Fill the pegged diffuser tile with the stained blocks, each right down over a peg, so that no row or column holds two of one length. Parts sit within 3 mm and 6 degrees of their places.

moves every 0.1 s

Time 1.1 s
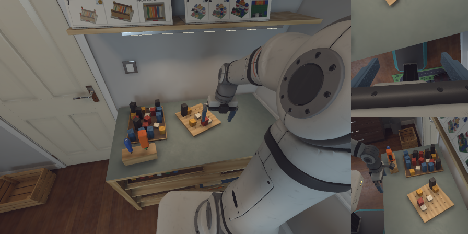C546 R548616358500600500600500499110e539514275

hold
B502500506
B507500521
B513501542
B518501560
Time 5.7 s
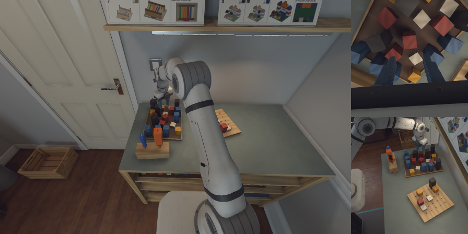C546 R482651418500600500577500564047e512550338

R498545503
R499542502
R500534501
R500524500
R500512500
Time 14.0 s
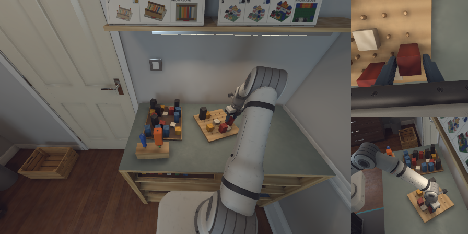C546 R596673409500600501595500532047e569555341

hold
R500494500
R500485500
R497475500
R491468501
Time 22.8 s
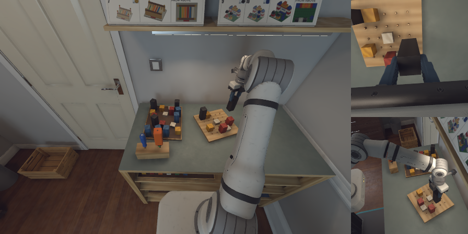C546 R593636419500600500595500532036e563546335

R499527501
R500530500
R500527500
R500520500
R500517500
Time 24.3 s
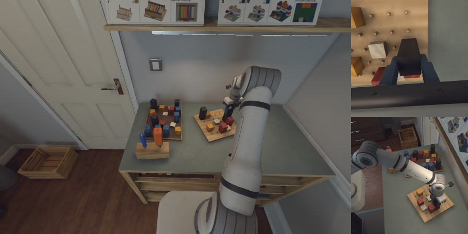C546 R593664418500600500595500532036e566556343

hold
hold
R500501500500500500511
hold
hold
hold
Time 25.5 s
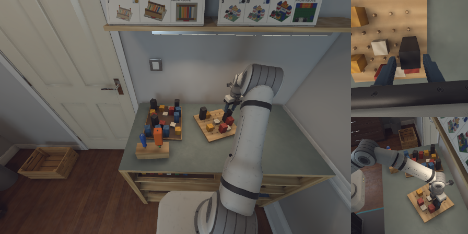C546 R592657418500600500595500532047e565554341

R482470495500498500500
R466476492500495500500
R452485489500489500500
R447492487500483500500
R446497486500478500500
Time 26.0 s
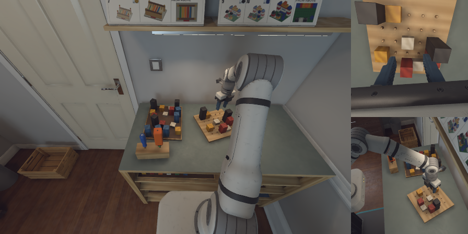C546 R573649413501600500587499549047e555543335

R446499487499476500500
R445501487499475500500
R445501487500474501500
R445501486500474501500
R446500487500475500500
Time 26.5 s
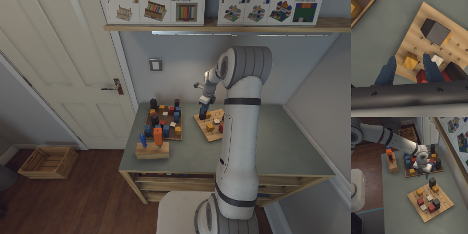C546 R545649407501600500558500582047e542537330

R445501487500475500500
R445501487500475500500
R446500486499475501500
R446500487499475501500
R446500487500475500500
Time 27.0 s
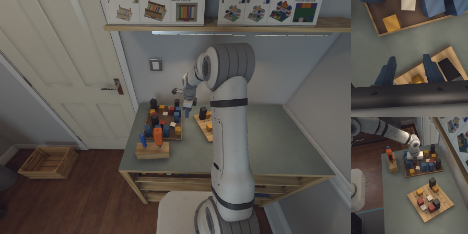C546 R517649400501600500517500599047e530535326

R445501487500475500500
R445500487500474500500
R445501487500475501500
R446502487500477501500
R446504487500480501500
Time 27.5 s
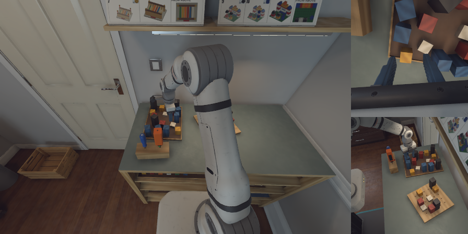C546 R489650394501600500474500597047e517535324

R449509488500486500500
R455516489500492500500
R467521492
R483521496
R495515499
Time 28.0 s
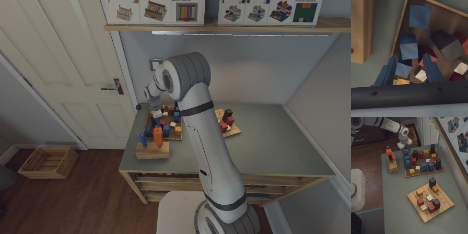C546 R472659390501600500464500593047e507540325

R499507500
hold
hold
hold
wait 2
R501508499500498500500
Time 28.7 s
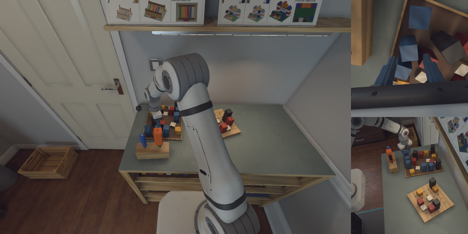C546 R472660390501600501464500593047e506541326

R501516499500497500500
R500524500
R500526501
R500522500
R500515500
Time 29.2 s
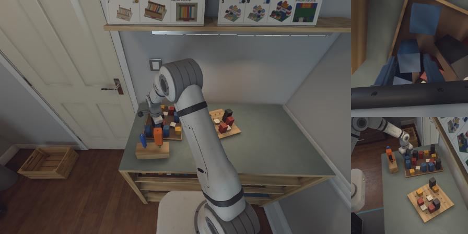C546 R472671389501600500462500592047e504546330

R500507500
hold
hold
R500499500500500500481
hold
hold
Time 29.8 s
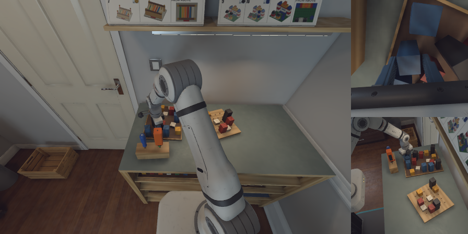C546 R472672390501600500462500592040e503546331

hold
hold
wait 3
R500491499
R500480499
R500469499
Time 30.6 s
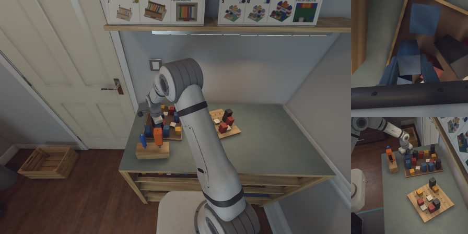C546 R472668389501600500462500592036e504545329

R500464500
R500463500
R501463500
R504463499
R511463499500502500500
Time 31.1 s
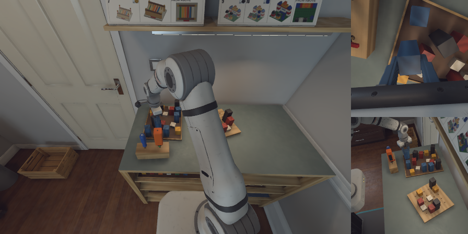C546 R473650390501600501462500592036e509536322

R526468499500508500500
R541474499499516500500
R552481499499525500500
R555486499500532500500
R556490499500535500500
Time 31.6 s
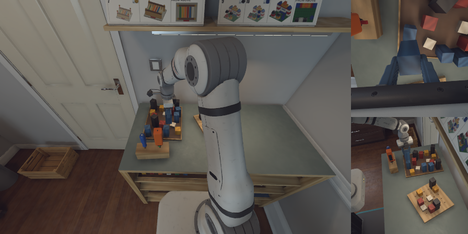C546 R493638389500600500494500600036e520528315

R557492499500535500500
R557493499500534499500
R557493499500535499500
R556492499499535499500
R557492499499535500500
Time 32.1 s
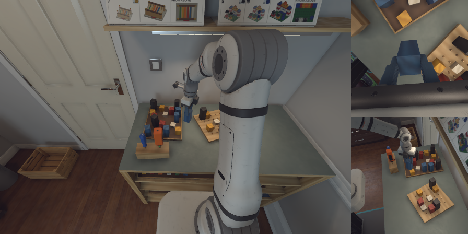C546 R522634389500600500553500585036e532524311

R557492499500534500500
R556493498500534500500
R556495499500533499500
R556498500500530499500
R551505500500521499500
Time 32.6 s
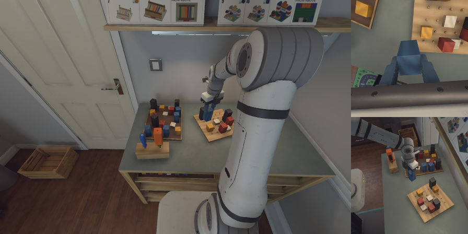C546 R550631388500600500591500542036e543523309

R542513499500511500500
R526518499500504499500
R512518500
R503511500
R500504500500500500500
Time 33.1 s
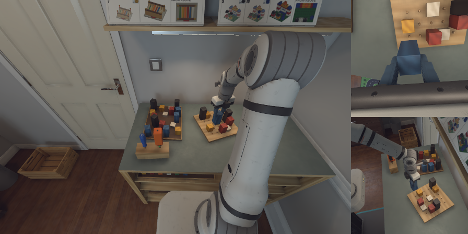C546 R563638388501600500595499532036e548526312

hold
hold
hold
R500508498
R501518497
R501529498
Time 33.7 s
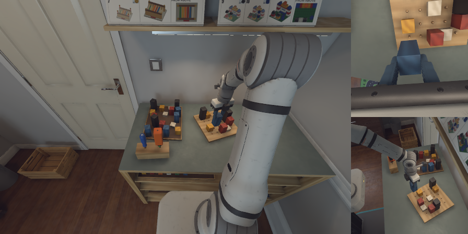C546 R563643387500600500595500532036e548527314

R500533500
R500533500
R500528500
R500522500
R500518500
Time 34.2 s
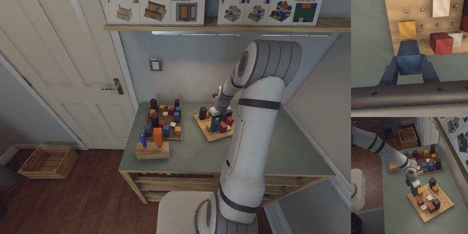C546 R563658387500600500595500532036e550532322

R499517500
R500516500
R500516501
R500515501
R500513500
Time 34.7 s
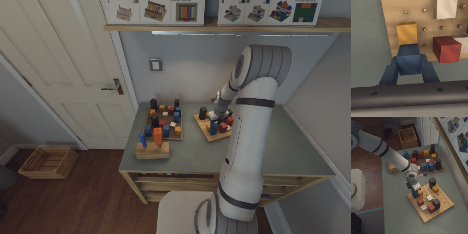C546 R563666387500600500595500532036e551536327

R500511500
hold
R500502500
hold
hold
R500500500
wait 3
R500500500500500500511
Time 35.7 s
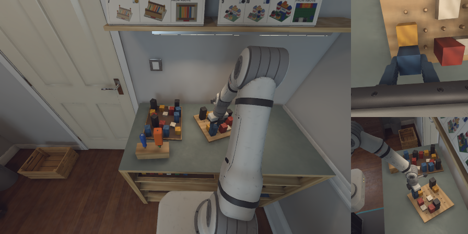C546 R563668387500600500595500532036e551537329

hold
hold
hold
hold
hold
R500496500
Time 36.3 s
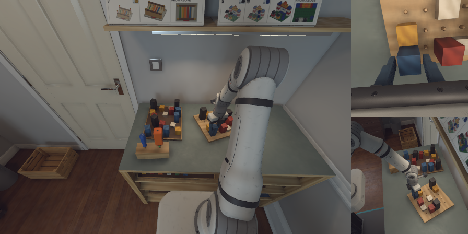C546 R563668387500600500595500532047e551537329

R500488500
R498478500
R494470501
R484469504500503500500
R468474509500508500500
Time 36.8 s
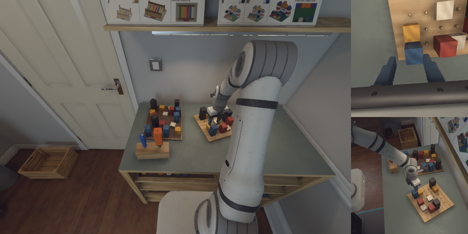C546 R558656389501600500596499529047e548532323

R454481513500513500500
R447488516500517500500
R445493517500518501500
R445496516500519501500
R445497516500519501500
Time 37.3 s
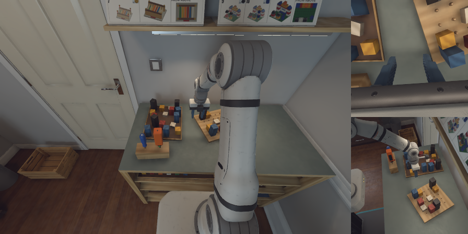C546 R532651397501600500600499499047e536532324

R445497516500519500500
R445498517500519500500
R445500516500519501500
R447505516501517501500
R453512514501512501500
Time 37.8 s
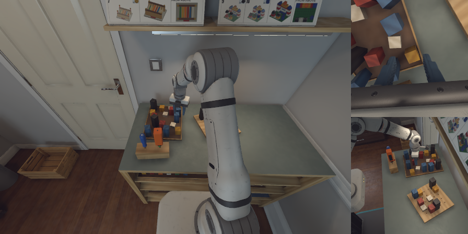C546 R504652405501600500595499468047e524538330

R463518511500507500500
R478520506
R491517503
R499509500501500501500
hold
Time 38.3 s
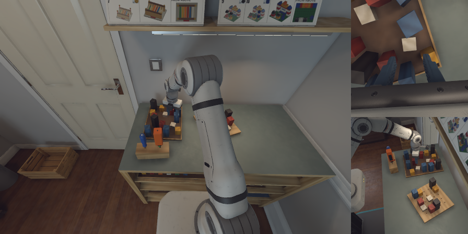C546 R496659407501600500593500464047e517545335

hold
R500499500
R500500500
R500507500
R500517500499499500500
R500530501499498500500
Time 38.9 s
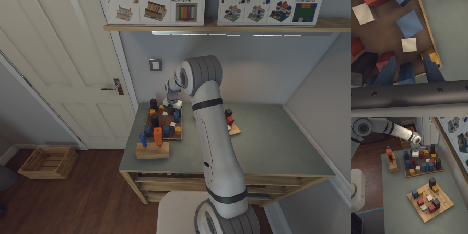C546 R496662407500600500594500465047e517546337

R500539501500499500500
R500537500
R500527500
R500514500
R500506500
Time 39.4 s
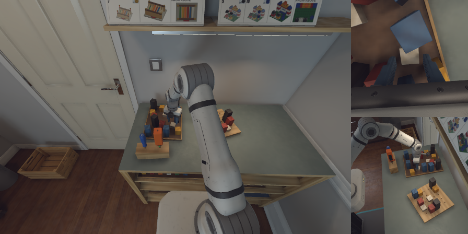C546 R496677408500600500594499466047e516554342

hold
hold
hold
R500504499
R500509499
R500512499
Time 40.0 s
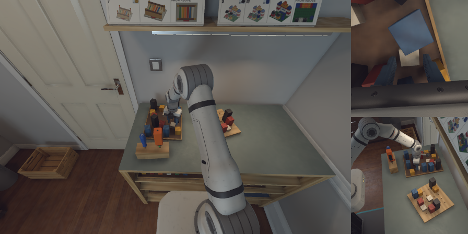C546 R496679407500600500594500466047e515555343

R500511500
R500509500
R500508500
R500505500
hold
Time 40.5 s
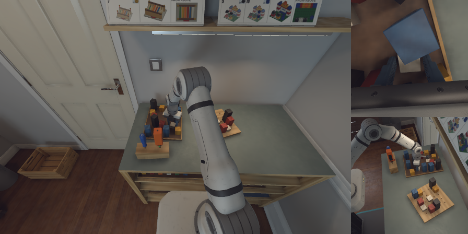C546 R496684407500600500594500466047e515558345

hold
R500499500500500500481
hold
hold
hold
hold
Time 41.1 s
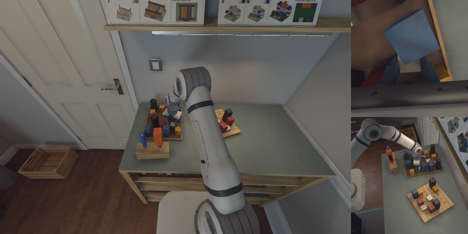C546 R496684407500600500594500466036e515558345

hold
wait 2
R500490499
R500479499
R500468499
R500463499
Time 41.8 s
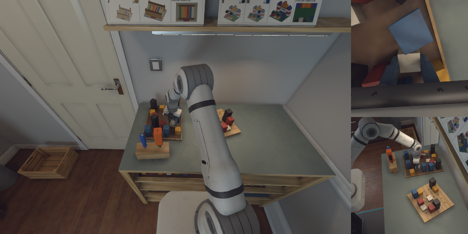C546 R496677407500600500594500466036e516553342

R500461500
R502461500
R508461499500501500500
R516462498500503500500
R532467496500509500500
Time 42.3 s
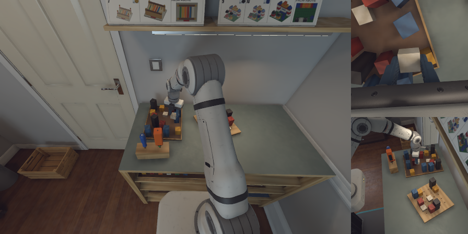C546 R499657407500600500593500464036e520543334

R546474495500516500500
R556482494500521500500
R558486494499524500500
R558489494499524500500
R559490494500524499500
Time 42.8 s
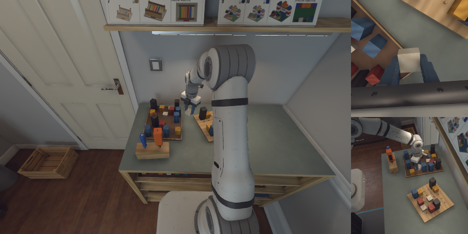C546 R526647404500600500575500434036e533535328

R559491494500524499500
R559490494500524499500
R559492494500524500500
R558495494500523500500
R553502495500517500500
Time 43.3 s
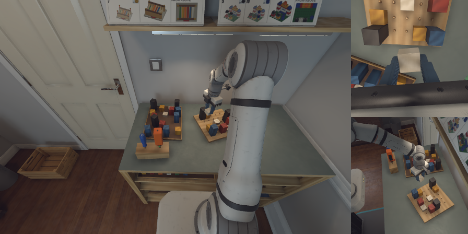C546 R555644401500600500541500409036e546533324

R546510496500511499500
R530516498
R514518499
R503512499
hold
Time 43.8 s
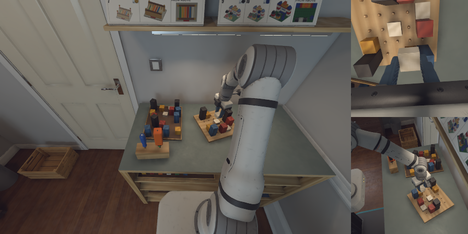C546 R569650400500600500532500405036e552535326

hold
hold
hold
R499502499499500501500
R499506499
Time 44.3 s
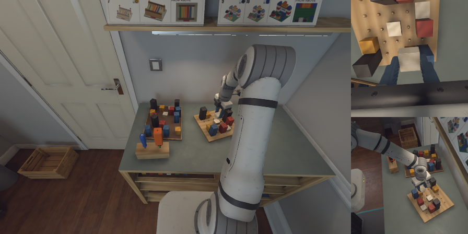C546 R569651400500600499532499405036e552536327

R500513499
R500518500
R500520500
R500519500
R500518500
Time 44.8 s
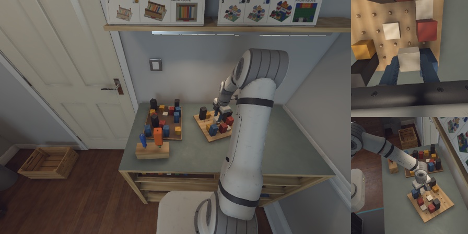C546 R569660400500600499532499405036e553539331

R500517500
R500518500
R501518500
R501517500
R500517500
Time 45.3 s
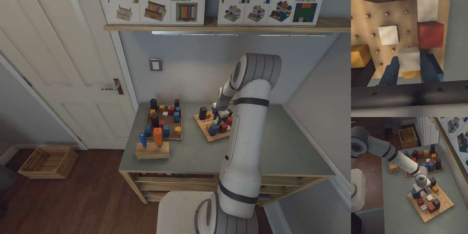C546 R569669400499600499532499405036e554543335

R499517500
R499517500
R500517500
R500516500
R500514500
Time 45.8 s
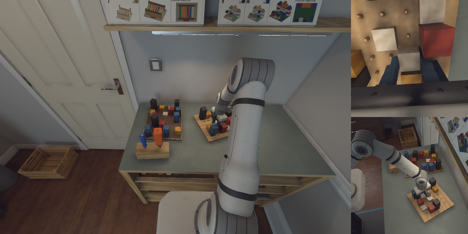C546 R569677400500600499532499405036e555548339

R500511500
R500507500
hold
hold
R500500500
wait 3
R500500500500500500511
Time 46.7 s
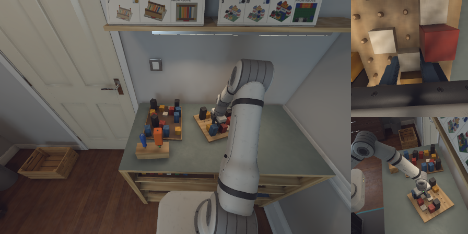C546 R569679400499600499532499405036e555549340

hold
hold
hold
R500496500
R500489500
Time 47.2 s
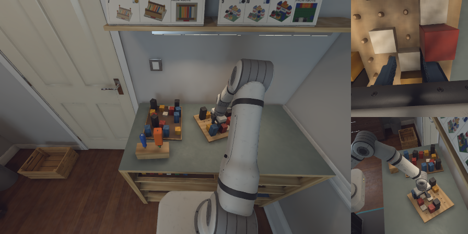C546 R569679400499600499532499405047e555549340

R500480500
R500471499
R500465499
R500463499
R496464503
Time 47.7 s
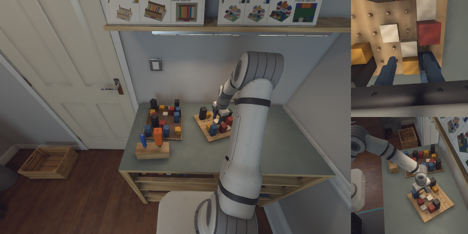C546 R569663400500600499532500405047e554542333

R487467510500498500500
R476473518500493500500
R466481525500485500500
R460487531500478500500
R457493533500474500500
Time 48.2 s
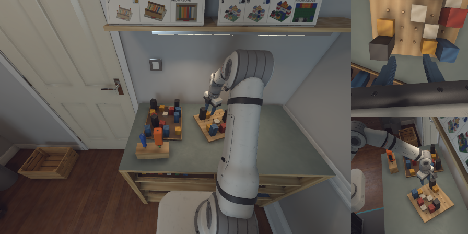C546 R554652411500600499553499415047e547540333

R456496534500473500500
R456497533500473500500
R456497534500473500500
R456497534501473500500
R456498534501473501500
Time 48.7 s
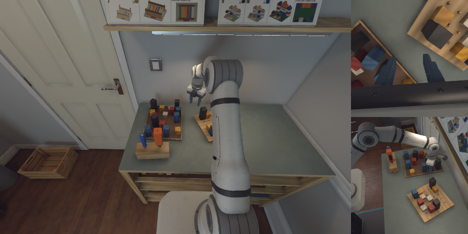C546 R531651429501600499586499450047e536550343

R456498533501473501500
R456499533500473500500
R456500534500474500500
R458505532501478500500
R463513528501486500500
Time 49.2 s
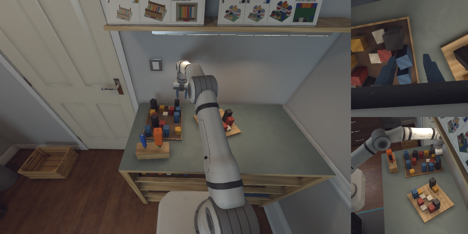C546 R510652445501600500600499490047e525569354

R472518522501492500500
R484520513
R494516505
R499508501
hold
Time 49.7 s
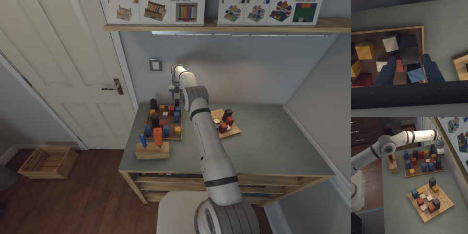C546 R503659450501600500600499495047e520584360

hold
hold
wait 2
R500506500500499500500
R500512501
R500515501
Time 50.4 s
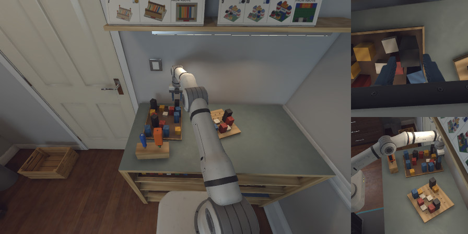C546 R504662450501600500600499496047e520585360

R500514501
R500511500
R500509499
R500506499
hold
